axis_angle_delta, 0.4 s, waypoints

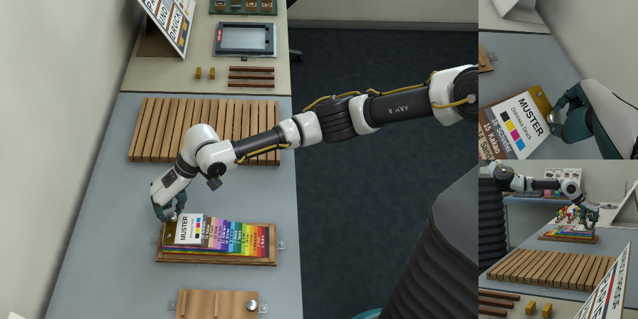R 456 -601 884, 0 0 -100, 98 -17 0, 9, tips 11 30 125, 18 64 126, 7 45 70, -10 42 62, -21 41 56. Base. Camera 747 57 1853, -41 -54 -74, -79 61 0

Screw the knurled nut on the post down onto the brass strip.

position: 0.0 0.0 0.0; rotation: -0.15 0.61 -0.78 0.1; gripper: 1.4; thumb: 0.7 -0.4 0.0; index: -0.3 0.4 0.0; middle: 0.0 0.0 0.0; ring: 0.0 0.0 -0.1; little: 0.0 0.0 0.0
base: 0.0 0.0 0.0
